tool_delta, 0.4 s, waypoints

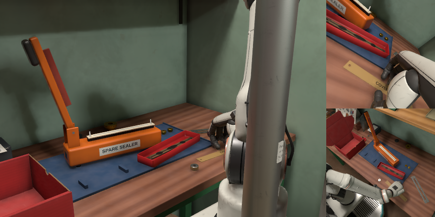R 213 509 1067, -2 100 3, -56 -4 83, 21, tips 24 37 154, 24 96 156, 9 62 105, -14 57 94, -31 55 84. Camera 507, 0 30 95, 100 1 0

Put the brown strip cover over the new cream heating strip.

R501499503500500500493t500505500i500495500m500500500r500501499l501501499
